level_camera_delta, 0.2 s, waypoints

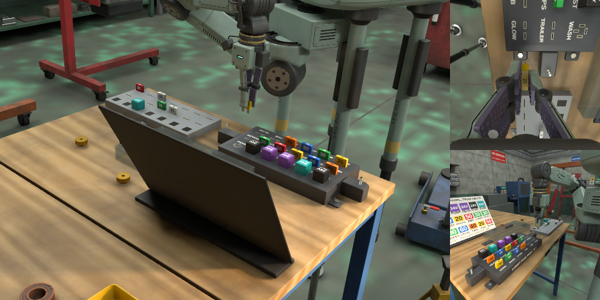R 82 512 1250, -1 100 0, -63 0 -78, 8. Base. Camera 1487, 3 47 88, 100 -5 0

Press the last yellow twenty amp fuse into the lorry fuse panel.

R541503465499500499492 B500500500
